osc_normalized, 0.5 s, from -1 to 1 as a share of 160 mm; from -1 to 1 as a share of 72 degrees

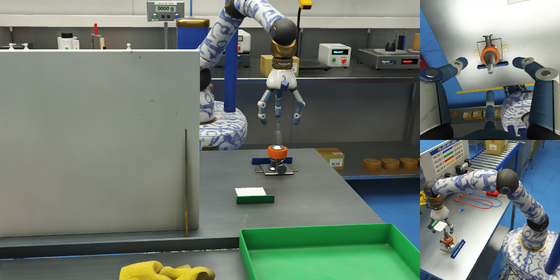R 518 213 1021, 1 1 -100, -63 -77 -1, 89, tips 0 -53 146, 46 27 146, -45 26 146. Base. Camera 1826 -144 1400, -94 11 -32, 11 99 1

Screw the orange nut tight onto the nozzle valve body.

[-0.054, -0.024, 0.324, 0.086, -0.213, 0.031, -0.27, 0.000, 0.000, 0.000, 0.000, 0.000, 0.000, 0.000, 0.000, 0.000, 0.000, 0.000, 0.000]
